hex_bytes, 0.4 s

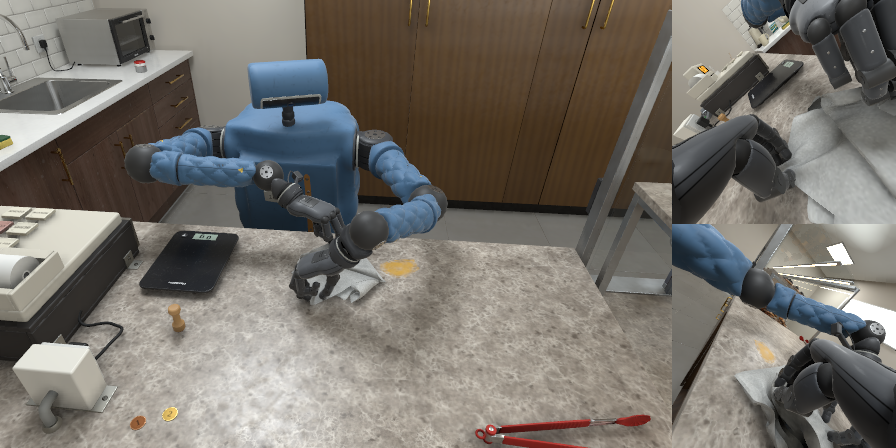R -7 607 824, 32 93 -19, 80 -37 -48, 0, tips 17 44 121, 24 57 124, 6 54 123, -14 43 57. L -43 636 680, -2 100 1, 98 2 -20, 14, tips 17 -34 121, 25 -65 124, 6 -65 123, -13 -40 65. Camera 1552, 0 56 83, 100 0 0

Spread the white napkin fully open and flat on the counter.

8007FF800800800800FFF8008008008008008008008008008008008007F77F9820800800800FFF8077C67FA8018477F88008427F37FF7FF7DE
